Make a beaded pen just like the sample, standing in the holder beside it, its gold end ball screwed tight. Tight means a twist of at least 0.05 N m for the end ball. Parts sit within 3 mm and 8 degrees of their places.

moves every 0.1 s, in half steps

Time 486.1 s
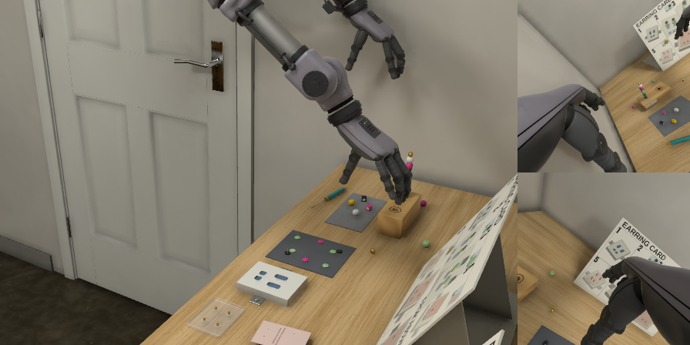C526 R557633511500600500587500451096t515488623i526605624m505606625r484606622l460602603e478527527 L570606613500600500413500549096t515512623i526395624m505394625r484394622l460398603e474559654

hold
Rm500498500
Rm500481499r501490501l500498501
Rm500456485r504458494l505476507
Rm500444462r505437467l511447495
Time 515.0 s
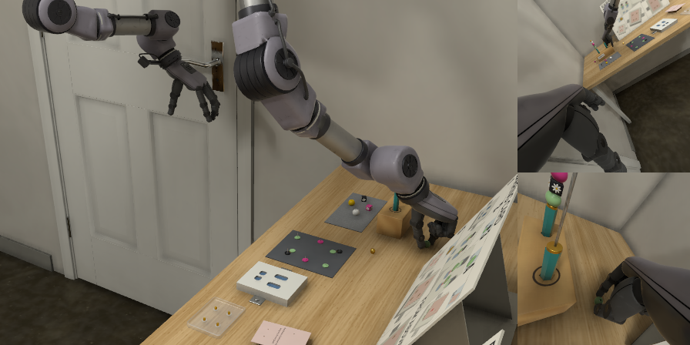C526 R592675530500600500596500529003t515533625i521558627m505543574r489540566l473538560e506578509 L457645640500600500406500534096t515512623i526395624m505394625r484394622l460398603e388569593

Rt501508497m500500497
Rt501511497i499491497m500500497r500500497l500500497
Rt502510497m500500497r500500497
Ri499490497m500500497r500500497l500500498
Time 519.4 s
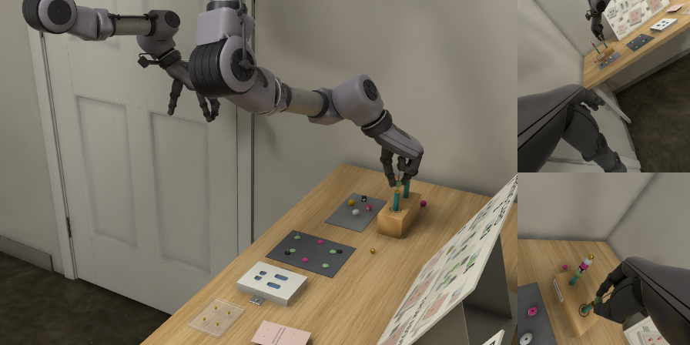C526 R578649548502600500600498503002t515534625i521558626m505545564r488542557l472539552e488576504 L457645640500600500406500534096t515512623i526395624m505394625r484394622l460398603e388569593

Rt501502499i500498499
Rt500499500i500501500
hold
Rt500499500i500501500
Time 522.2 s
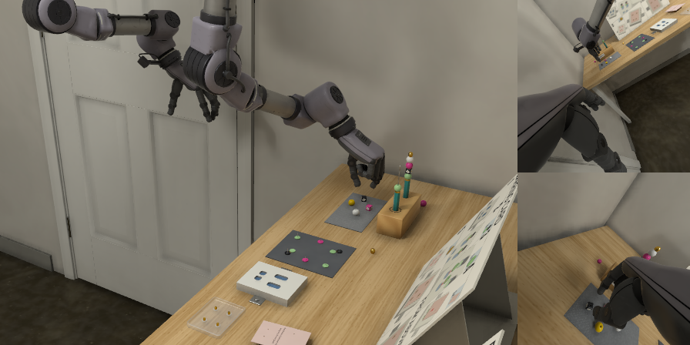C526 R566666581500600500594500466010t515529624i522564626m505544574r489540566l473538560e480587548 L457645640500600500406500534096t515512623i526395624m505394625r484394622l460398603e388569593

hold
hold
R500516500
R500530500
R500536500
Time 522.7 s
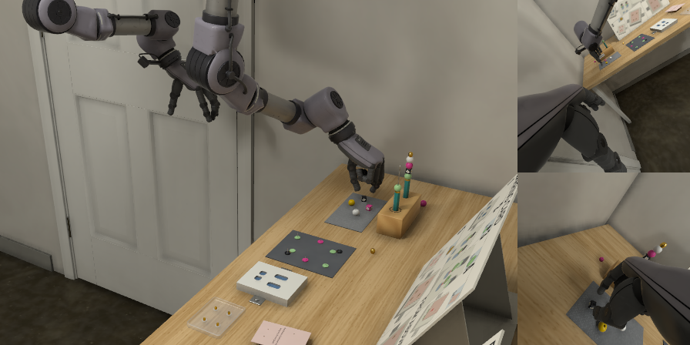C526 R566669581500600500594500466010t515529624i522564626m505544574r489540566l473538560e481587548 L457645640500600500406500534096t515512623i526395624m505394625r484394622l460398603e388569593

R500530500
R500524500
R500520500
R500512500
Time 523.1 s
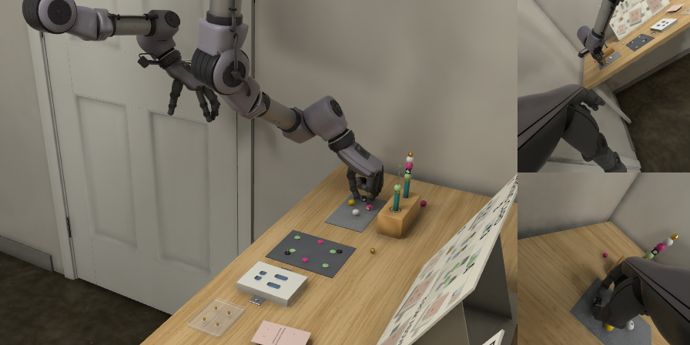C526 R566675581500600500594500466010t515529624i522564626m505544574r489540566l473538560e483587549 L457645640500600500406500534096t515512623i526395624m505394625r484394622l460398603e388569593

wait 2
Rt500501500i500498500
Rt500504500i500495500
Ri500494500
Ri500494500
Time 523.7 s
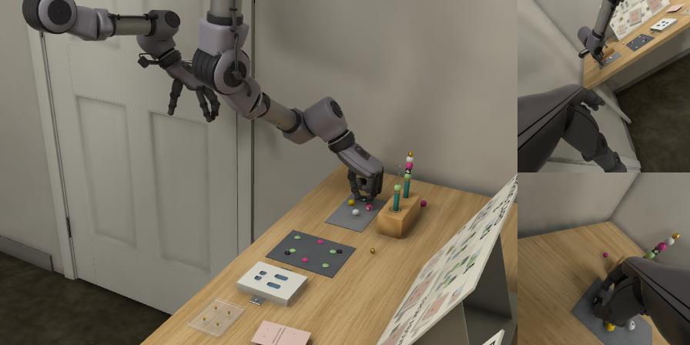C526 R566675581500600500594500466004t515532624i521559626m505544574r489540566l473538560e484588549 L457645640500600500406500534096t515512623i526395624m505394625r484394622l460398603e388569593

Rt500503501i500494500
Rt500503500i500494499
Rt500502500i500494499
Rt500504499i499494498m500500499r500500499l500500499
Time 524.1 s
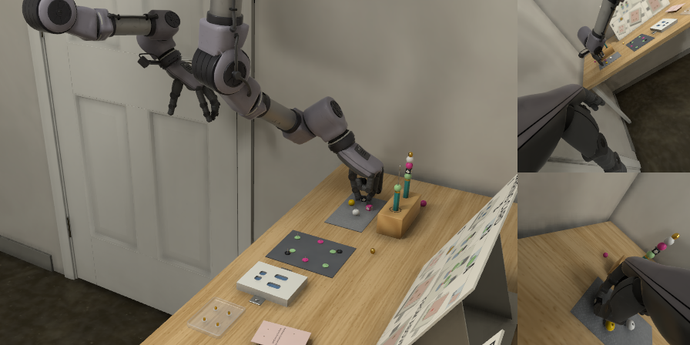C526 R566675581500600500594500466002t515532625i521556626m505544574r489540566l473538560e484588549 L457645640500600500406500534096t515512623i526395624m505394625r484394622l460398603e388569593

Rt501507498i499492497m500500497r500500497l500500497
hold
Rt501510497i499492497m500500497r500500497
Rt501509497m500500497r500500497l500500498
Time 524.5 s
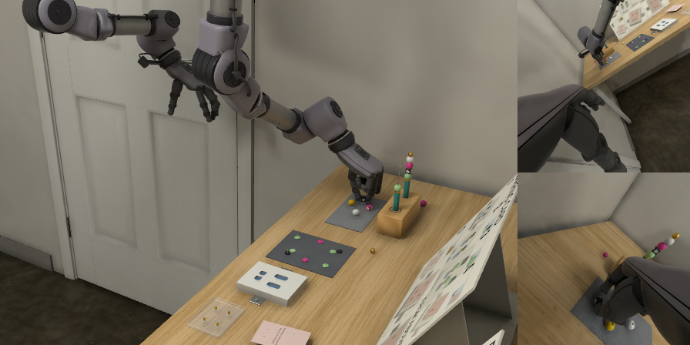C526 R566675581500600500594500466001t514533624i521555626m505544571r489540563l473538557e484588549 L457645640500600500406500534096t515512623i526395624m505394625r484394622l460398603e388569593

Rm500500497l500500498
R500496500t502508498m500500497r500500497l500500498
R502472496500504500500t503508498m500500497r500500497l500500498
R504444489500506500500
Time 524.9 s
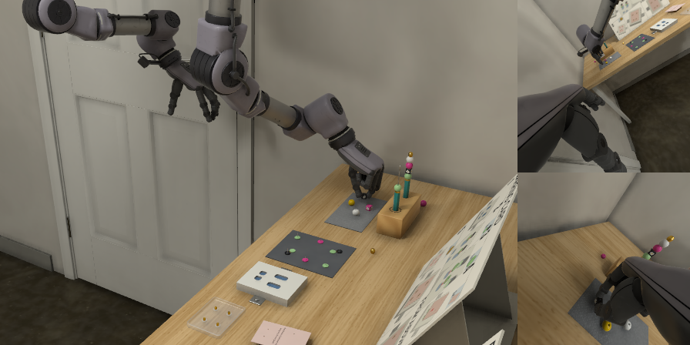C526 R566671580500600500593500464001t514533624i521555626m505544567r489540559l473538554e483587548 L457645640500600500406500534096t515512623i526395624m505394625r484394622l460398603e388569593

R507416482500510500500i499491497m500500497r500501498l500501498
R509400476500514500500
R514392465500516500500
R519398449498514501500m500501499r500502499l500501499
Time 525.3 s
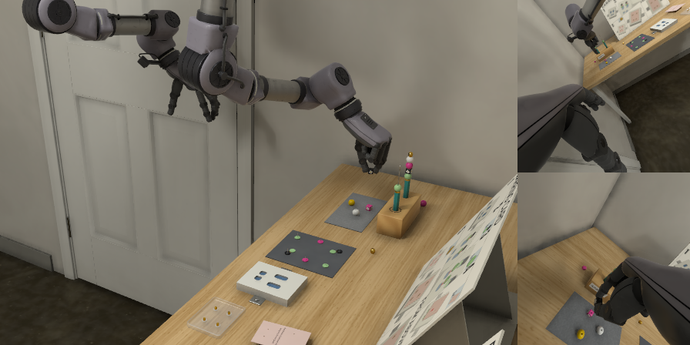C526 R568654576500600501590500457001t515533624i521555626m505544565r488541558l473539553e478586544 L457645640500600500406500534096t515512623i526395624m505394625r484394622l460398603e388569593

R526410431498514501500
R529426419498514501500
R532434412498516501500
R533446413498516501500
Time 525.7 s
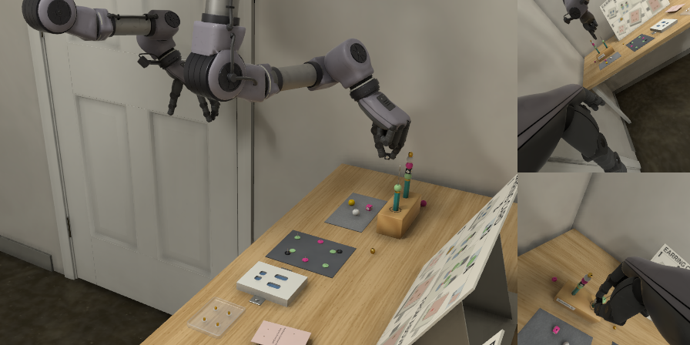C526 R574636558500600500585500447001t515533624i521555626m505545564r488543557l472539552e482585530 L457645640500600499406500534096t515512623i526395624m505394625r484394622l460398603e388569593

R528464427500512500500
R521486445500508500500
R509500468
hold
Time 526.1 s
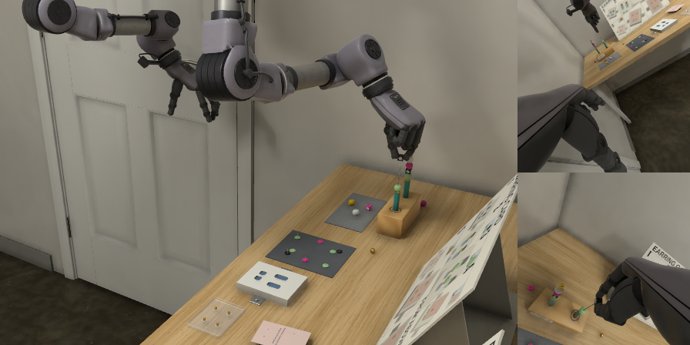C526 R577633548500600501582501443001t515533624i521555626m505545564r488543557l472539552e489582516 L457645640500600499406500534096t515512623i526395624m505394625r484394622l460398603e388569593

hold
R501500502497500500500
hold
R500500500500500500500
